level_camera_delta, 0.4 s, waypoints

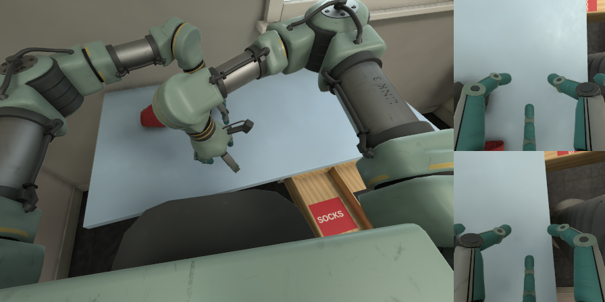R -6 430 266, 29 95 14, -35 24 -90, 69, tips 0 -43 147, 37 21 147, -37 21 146. L -28 429 425, 32 95 -5, 59 -24 -77, 69, tips 0 43 147, 37 -21 147, -37 -21 147. Base. Head -8 56. Camera 1364, 0 83 55, 100 0 0

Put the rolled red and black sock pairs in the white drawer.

R501500499500500500501t500500500i500500500m500500500 L501500499500500500501t500501500i500500500m500500500 B555532489 E499500
